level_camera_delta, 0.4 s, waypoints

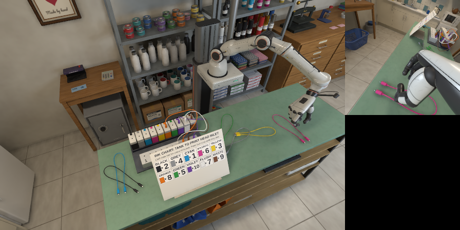R 763 1005 808, 13 95 -28, -93 2 -37, 17, tips 24 39 155, 24 94 157, 8 61 105, -14 57 94, -31 56 84. Base. Camera 1960, -5 73 69, 100 7 0

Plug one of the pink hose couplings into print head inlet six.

R502542492499499502500t500500500i500500500m500500500r500500500l500500500 B500500500
